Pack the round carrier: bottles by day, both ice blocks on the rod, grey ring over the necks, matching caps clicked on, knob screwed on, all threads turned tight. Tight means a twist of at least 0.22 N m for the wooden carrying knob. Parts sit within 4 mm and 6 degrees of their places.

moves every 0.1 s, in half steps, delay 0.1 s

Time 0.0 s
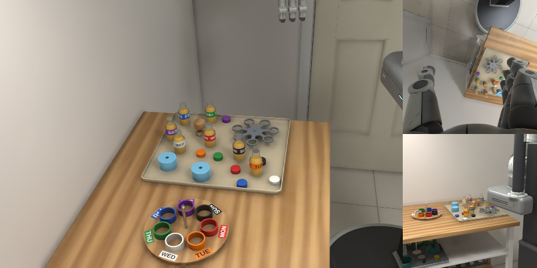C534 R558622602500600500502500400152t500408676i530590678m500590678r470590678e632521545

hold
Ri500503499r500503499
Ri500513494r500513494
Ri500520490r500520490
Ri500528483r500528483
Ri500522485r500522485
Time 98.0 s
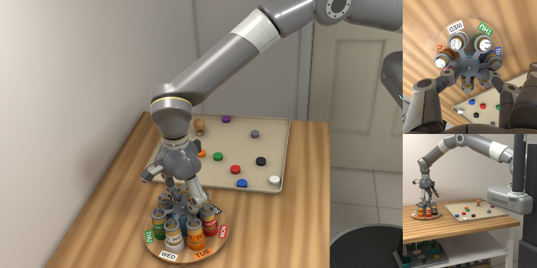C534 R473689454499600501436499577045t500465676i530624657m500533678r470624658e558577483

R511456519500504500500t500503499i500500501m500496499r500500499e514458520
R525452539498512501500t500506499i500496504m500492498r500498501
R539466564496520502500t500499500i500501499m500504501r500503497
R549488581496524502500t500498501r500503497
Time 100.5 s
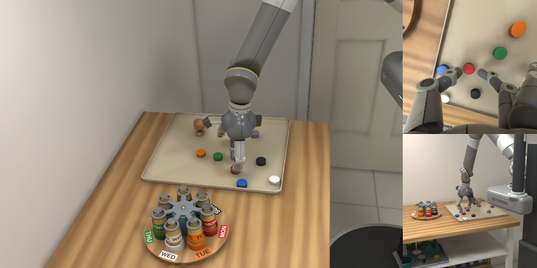C534 R508705511490599498491501600033t500471676i530624657m500527678r470625657e566552510

Rt500505500m500496500
R500500500t500505500m500496500
Rt500505500m500496500
Rt500505500m500496500
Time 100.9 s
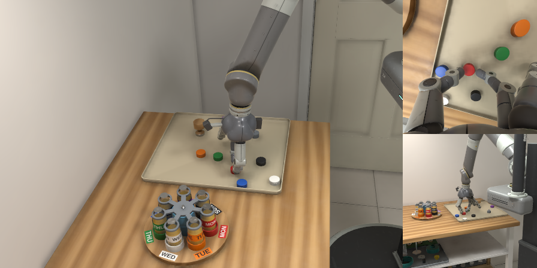C534 R508707511490599498491501600023t500477676i530624657m500523678r470625657e566553510

Rt500505500m500496500
Rt500499500m500496500
Rt500503499m500495499r500499501
Rt500504498i500497502m500494497r500496504
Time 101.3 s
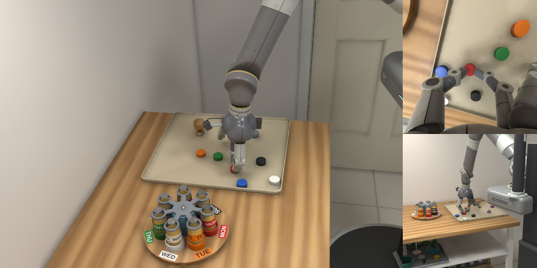C534 R508707511490599498491501600016t500480676i530624657m500519678r470625657e566553510

Rt500506498i500496504m500493497r500494505
Ri500494505
Rt500505499i500493506m500494498
Ri500495504m500493498r500495504
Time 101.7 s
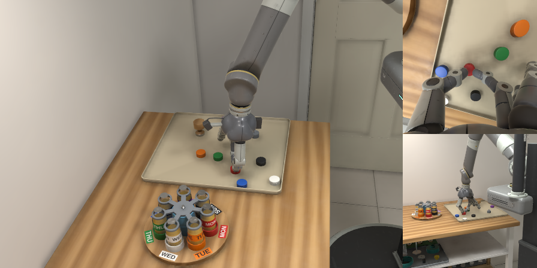C534 R508707511490599498491501600008t500484674i530620661m500516677r470619662e566553510

Rt500505498i500496503m500492497r500493505
Ri500497502m500490497r500493505
R500500500t500506498i500496502m500489496r500495503
R500498500i500496503m500488496r500495503
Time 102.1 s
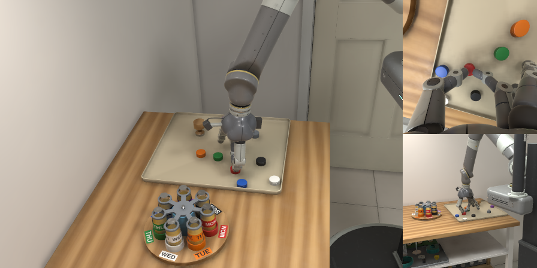C534 R508707511490599498491501600008t500485674i530614666m500516677r470612667e566553510

R500496500t500507497i500494504m500487495r500495503
R499492498t500509496i500494504m500486494r500496503
R498482496m500486494r500496503
R498472490t500510496i500496502m500484493r500496502
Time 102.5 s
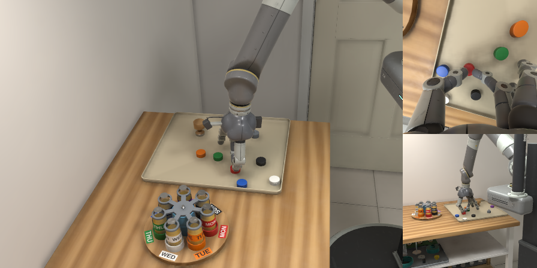C534 R508705511490599498491501600008t500484675i530607670m500515677r470607670e566552510

R488460466t500511495i500496502
R478452439500498500500t500512495i500495502m500482492r500497502
R473452418499496498500i500495502m500481491r500496502
R471454410499496498500t500513494i500496502m500480491
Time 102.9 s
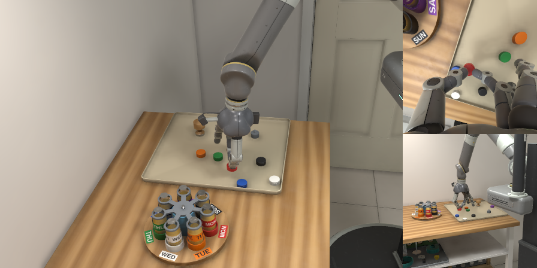C534 R505696501490599497490502599008t500484675i530602672m500515677r470603672e570548505

R468452409500496500500t500514494i500496502m500479490r500496502
R468454409500496500500i500496502m500478490r500496502
R468456409500496500500e511504462
R468456407500496500500e507508464
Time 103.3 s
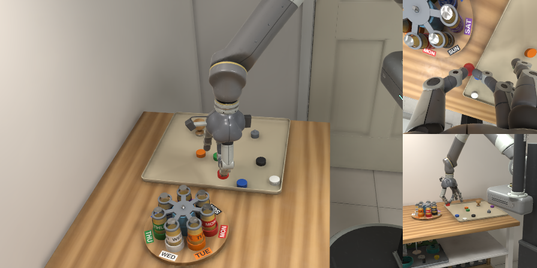C534 R498686481490599497487502599008t500484675i530597675m500515677r470598675e574548494

R469458406500496500500i500498501r500498501e505512463
R469466406500496500500
R468482409500496500500
R471496419
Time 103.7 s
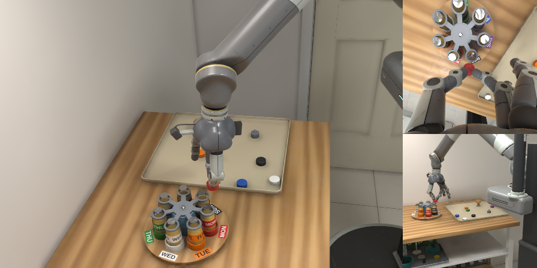C534 R491677460490599497484501599008t500484675i530596676m500515677r470596676e575551485

R482512447498498501500
R493522475
R497516495
hold
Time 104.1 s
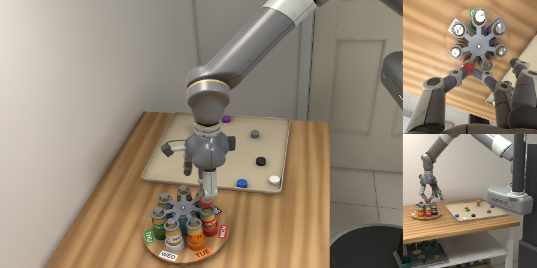C534 R487680450491600497483502599008t500484675i530595676m500515677r470596676e572557479

hold
hold
R503506501
R503512501
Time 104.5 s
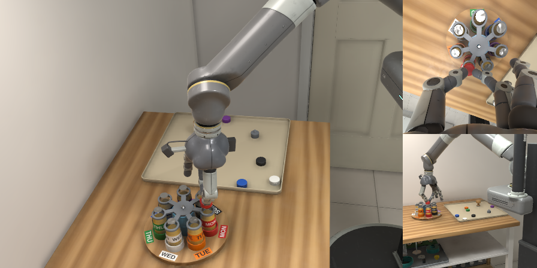C534 R487681450490599496483502599008t500484675i530595676m500515677r470596676e572557479

R503514501
R500514500
R500516500
R500516500
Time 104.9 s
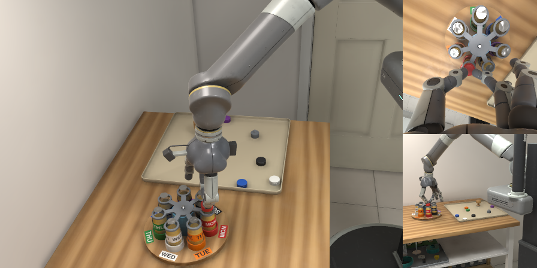C534 R487684450490599496483502599008t500484675i530595676m500515677r470596676e571559479

R501514502
R501518502
hold
R502516499502500499500
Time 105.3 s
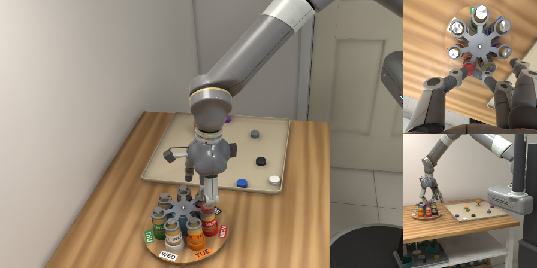C534 R487685450490599496483502598008t500484675i530595676m500515677r470596676e571559479

hold
hold
R501506502m500479490
R501498502t500507496i500507497m500487493r500507496
